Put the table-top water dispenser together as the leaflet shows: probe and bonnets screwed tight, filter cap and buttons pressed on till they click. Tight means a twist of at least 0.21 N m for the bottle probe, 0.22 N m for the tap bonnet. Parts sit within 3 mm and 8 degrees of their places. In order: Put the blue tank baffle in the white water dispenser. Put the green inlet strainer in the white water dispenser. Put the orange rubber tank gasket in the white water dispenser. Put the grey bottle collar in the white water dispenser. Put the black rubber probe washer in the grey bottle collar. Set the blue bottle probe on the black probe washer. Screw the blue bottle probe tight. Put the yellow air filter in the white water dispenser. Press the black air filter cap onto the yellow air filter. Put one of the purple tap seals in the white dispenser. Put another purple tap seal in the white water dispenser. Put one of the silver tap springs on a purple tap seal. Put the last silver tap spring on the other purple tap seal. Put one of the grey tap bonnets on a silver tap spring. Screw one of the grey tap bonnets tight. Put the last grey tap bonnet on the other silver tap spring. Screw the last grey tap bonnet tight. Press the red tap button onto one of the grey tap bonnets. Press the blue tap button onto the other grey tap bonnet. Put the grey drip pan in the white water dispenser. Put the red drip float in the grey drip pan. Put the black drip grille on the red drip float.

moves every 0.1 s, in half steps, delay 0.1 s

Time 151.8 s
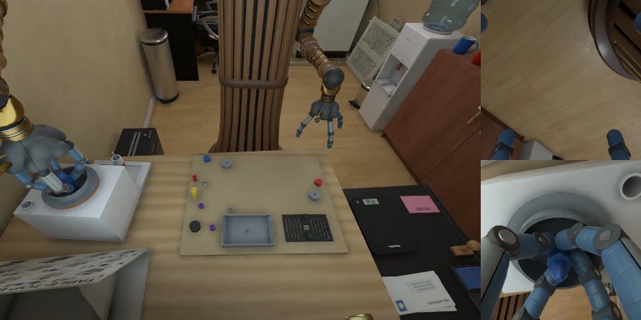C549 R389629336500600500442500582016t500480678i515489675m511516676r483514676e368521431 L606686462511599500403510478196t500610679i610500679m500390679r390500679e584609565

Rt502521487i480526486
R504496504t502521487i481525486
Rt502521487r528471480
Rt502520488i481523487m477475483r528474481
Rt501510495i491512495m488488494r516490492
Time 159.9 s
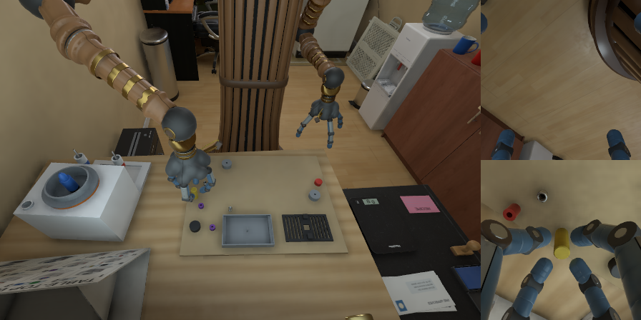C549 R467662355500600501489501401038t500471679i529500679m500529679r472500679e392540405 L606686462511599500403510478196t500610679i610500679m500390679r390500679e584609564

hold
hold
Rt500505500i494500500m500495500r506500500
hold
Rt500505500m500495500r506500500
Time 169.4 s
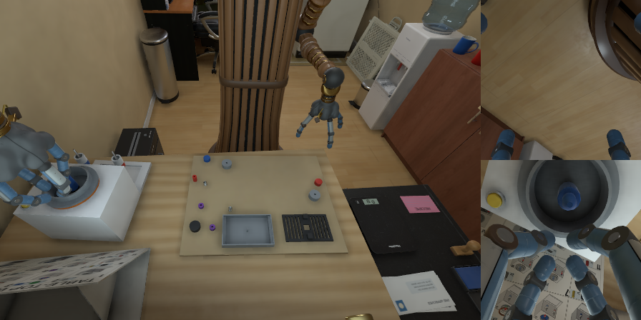C549 R397617323499600500596501470026t500477679i523500679m500523679r477500679e374518422 L606686462511599500403510478196t500610679i610500679m500390679r390500679e584609564

R602532508500510498500e521514473
R600538508500508500500e527518465
R598542508500508500500e529520465
R598542508500510498500e532524463
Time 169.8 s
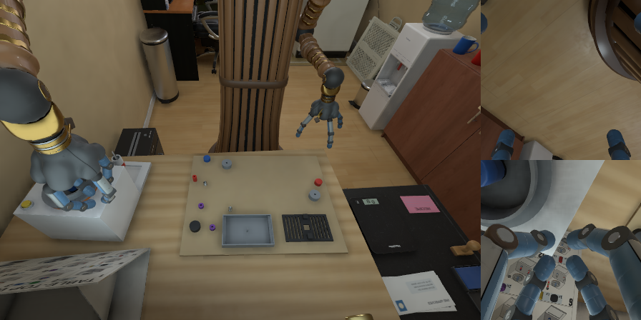C549 R419625324499600500593501463026t500477679i523500679m500523679r477500679e379521416 L606686462511599500403510478196t500610679i610500679m500390679r390500679e584609564

R596546508500510498500e531530467
R594548508500508500500t500498500i502500500m500503500r498500500e537530463
R594550508500508500500t500492500i508500500m500508500r492500500e542534462
R592550506498510500500t500488500i512500500m500512500r489500500e546534460
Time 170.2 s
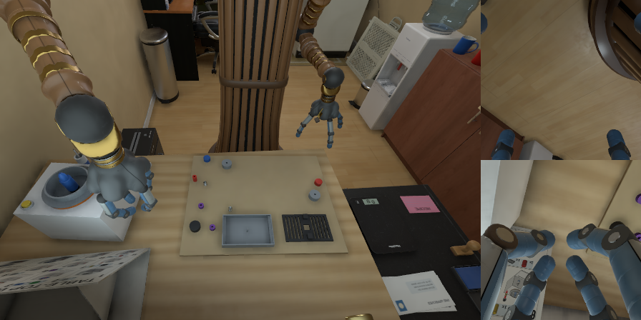C549 R440636326500600500590500457028t500476679i523500679m500524679r476500679e386526408 L606686462511599500403510478196t500610679i610500679m500390679r390500679e584609565

R592556508500510500500r490500500e545540466
R590552508500510500500t500495500e552540462
R584554507498508500500e549540468
R574552507498506500500e547538472
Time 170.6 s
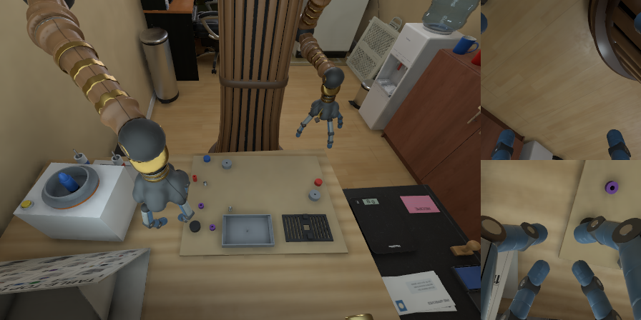C549 R460649327499600501586501450049t500465679i534500679m500534679r466500679e397534399 L606686462511599500403510478196t500610679i610500679m500390679r390500679e584609565

R556544504e539532480
R538536504e526530489
R518518503e512518496
Re504504498
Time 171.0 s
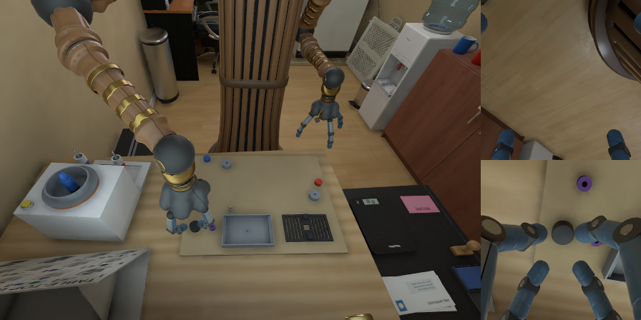C549 R471658327499600500585501448050t500465679i535500679m500535679r465500679e406542395 L606686462511599500403510478196t500610679i610500679m500390679r390500679e584609565

hold
hold
R502512502
R502526500
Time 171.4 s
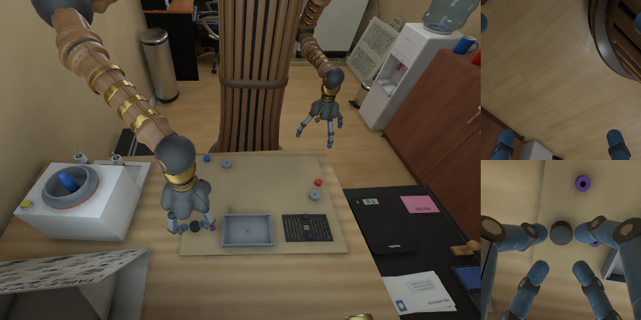C549 R471659327500600500585500448050t500465679i535500679m500535679r465500679e406542395 L606686462511599500403510478196t500610679i610500679m500390679r390500679e584609565

R502540500
R502544498e516530499
R502538500e516524497
R502526500e510514498
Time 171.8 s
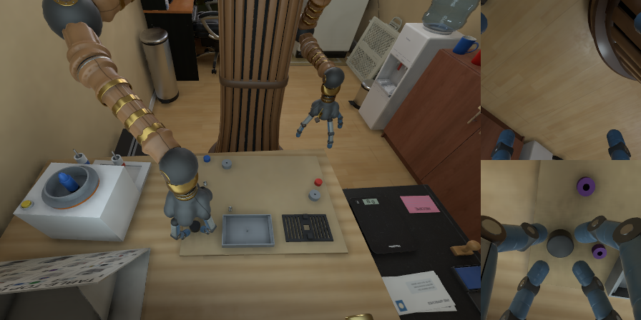C549 R471668327500600500585500448050t500465679i535500679m500535679r465500679e409548394 L606686462511599500403510478196t500610679i610500679m500390679r390500679e584609565

R500514502
hold
hold
Rt500503500i496500500m500497500r503500500
R502498502t500505500i494500500m500495500r505500500
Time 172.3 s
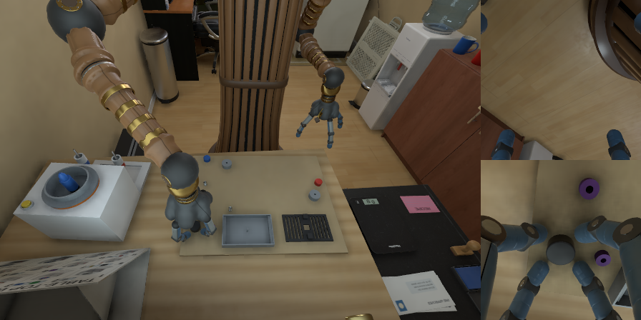C549 R471671327500600500585500448050t500465679i535500679m500535679r465500679e410550394 L606686462511599500403510478196t500610679i610500679m500390679r390500679e584609565

Rt500505500m500495500r505500500
Rt500505500i494500500m500495500r506500500
Rt500505500i494500500m500495500r506500500
Rt500505500i494500500m500495500r506500500
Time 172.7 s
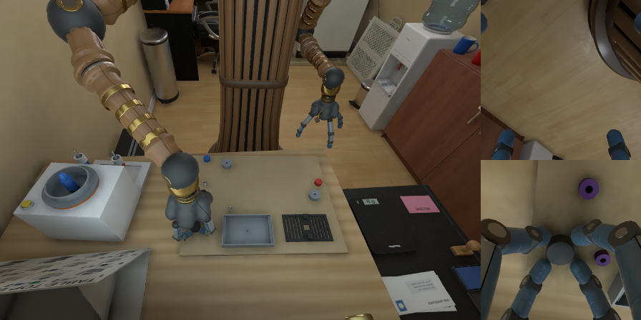C549 R471671327500600500585500448040t500471679i529500679m500530679r470500679e410550394 L606686462511599500403510478196t500610679i610500679m500390679r390500679e584609565

Rt500505500i493500500m500494500r506500500
Rt500501500i498500499m500494500r501500500
Rt500503498i494500497m500496498r505500497
Rt500508496i487500493m500489494r512500494
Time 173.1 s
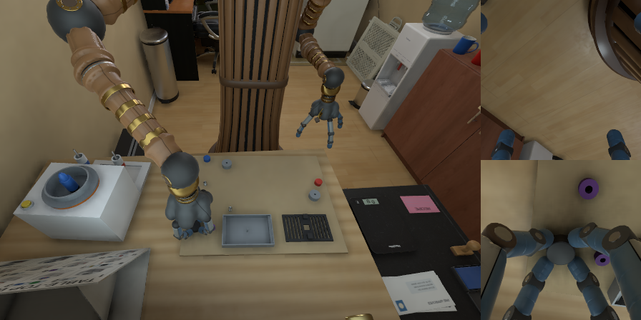C549 R471671327500600500585500448032t500474680i525500681m500526680r474500680e410550394 L606686462511599500403510478196t500610679i610500679m500390679r390500679e584609565

Rt500513493i481500490m500484490r519500490
Rt500513493i480500489m500482490r519500490
Ri481500490m500483491
Rt500512494
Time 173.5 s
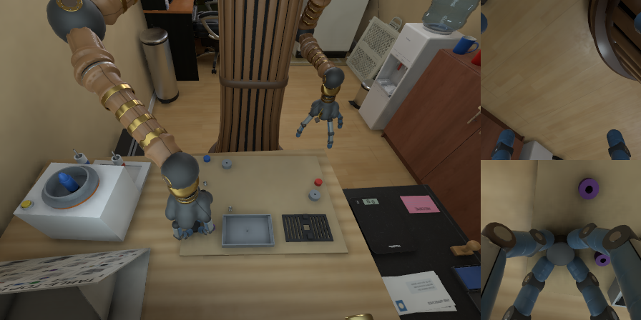C549 R471671327500600500585500448029t500476679i524500679m500524678r475500679e410550394 L606686462511599500403510478196t500610679i610500679m500390679r390500679e584609565

hold
hold
R498478502
R490456502
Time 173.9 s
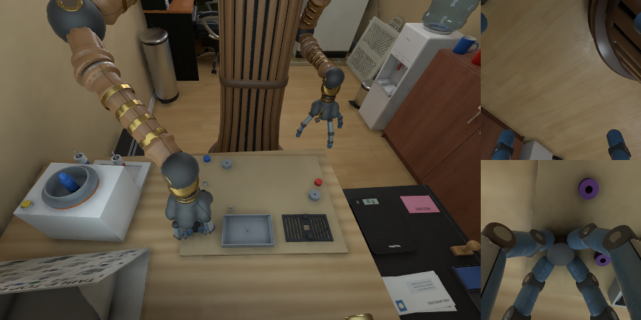C549 R471671327500600500585500448029t500476678i524500679m499525678r475500679e410550394 L606686462511599500403510478196t500610679i610500679m500390679r390500679e584609565

R474438499500498500500
R456428498500494498500e461454514
R440426500500492498500e453448522
R430426499502492500500e453450526
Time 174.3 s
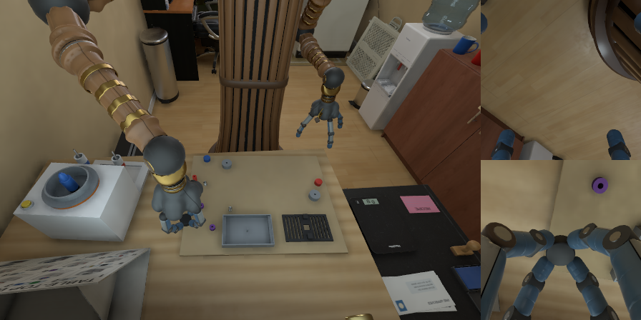C549 R464657326500600499587499451029t500476678i524500679m499525678r475500679e403542397 L606686462510599500403510478196t500610679i610500679m500390679r390500679e584609565

R424428497502492500500e455458528
R422432497500492500500e455460532
R420436499500492500500i482499491m501483491r519501490e461462528
R418438497502492500500
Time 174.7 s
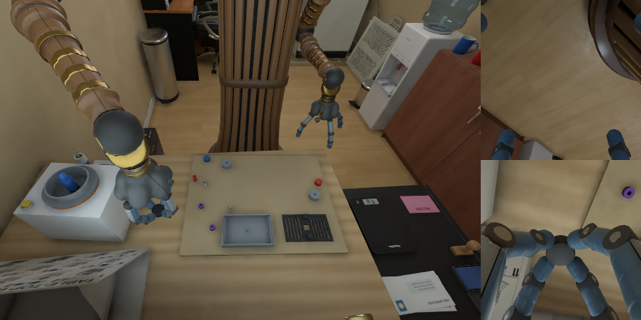C549 R446641326500600499590499456029t500476678i524500679m499525678r475500679e392531403 L606686462511599500403510478196t500610679i610500679m500390679r390500679e584609565

R418440497502492500500
R416442499500492502500e467470531
R414444497500490502500e473466529
R412446496500490500500e475472527
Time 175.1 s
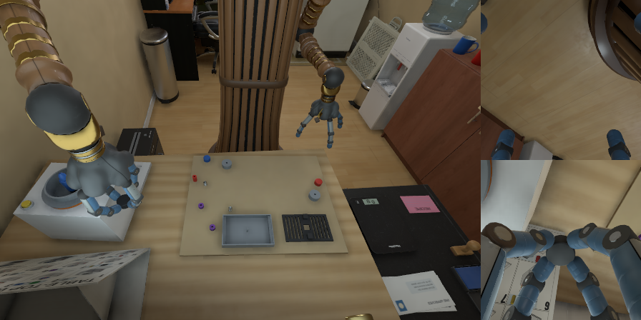C549 R427628325500600499593500462029t500476678i524500679m500525678r475500679e383524411 L606686462511599500403510478196t500610679i610500679m500390679r390500679e584609565

R412450498500492500500
R410452498500492500500
R408458498502492502500e483486523
R404460496500492502500e485488519
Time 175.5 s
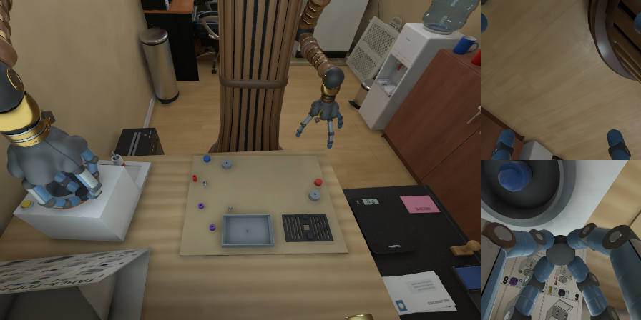C549 R407618324501600500595499469029t500476678i524500679m500525678r475500679e377519419 L606686462511599500403510478196t500610679i610500679m500390679r390500679e584609564

R404466496500492500500e487494518
R402474498500492500500e489498516
R402488498500492502500e494510506
R404506496500492502500e498520502
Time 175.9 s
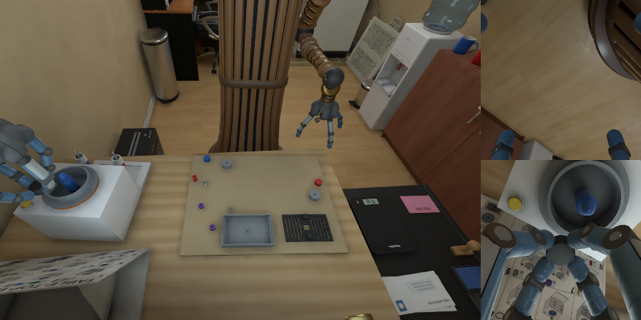C549 R385612323501600500597499475029t500476678i524500679m500525678r475500679e373517423 L606686462511599500403510478196t500610679i610500679m500390679r390500679e584610565

R422534497500494502500e502532498
R442552500498494502500e502540490
R468556501m499483491r519499490
R490544502
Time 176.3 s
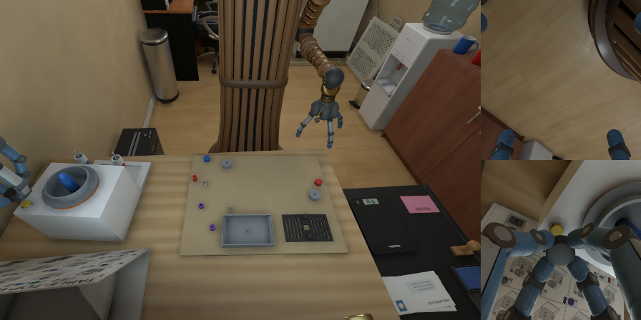C549 R368620322501600500598499481029t500476678i524500679m500524678r475500679e373523423 L606686462511599500403510478196t500610679i610500679m500390679r390500679e584609564

R502522502
hold
R502498502
R502498502
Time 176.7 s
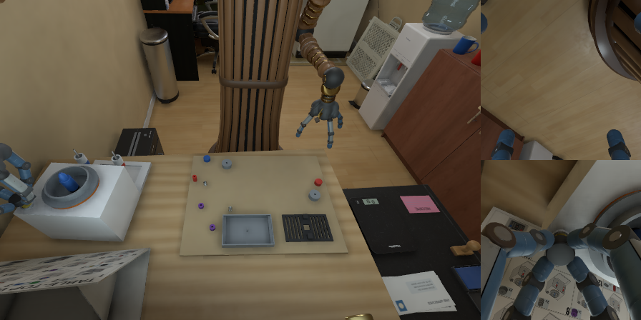C549 R368625322500600500598500481029t500476678i524500679m500524678r475499679e373528423 L606686462511599500403510478196t500610679i610500679m500390679r390500679e584609564

hold
R504502502
R504506500
R504508500
R502508502
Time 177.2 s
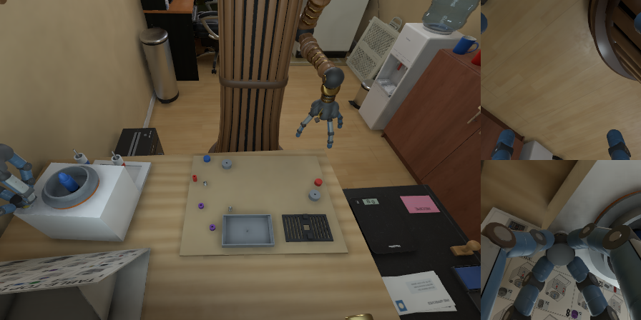C549 R368626322500600500598500480029t500476678i524500679m500524678r475499679e374528423 L606686462511599500403510478196t500610679i610500679m500390679r390500679e584609564

R502508502
R502508502
R502508502
R504508502
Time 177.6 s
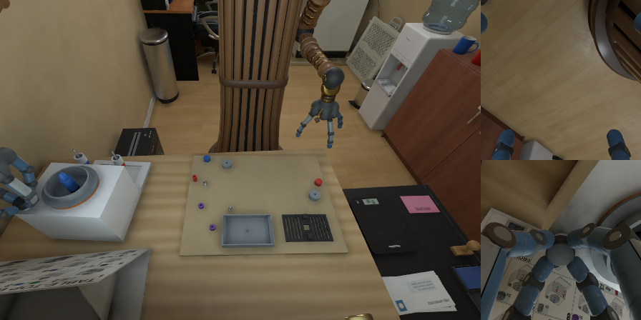C549 R368629322500600500598500480029t500476678i524500679m500524678r475499679e374530422 L606686462511599500403510478196t500610679i610500679m500390679r390500679e584609564

R504508502
R504510502
R504514504
R504518504
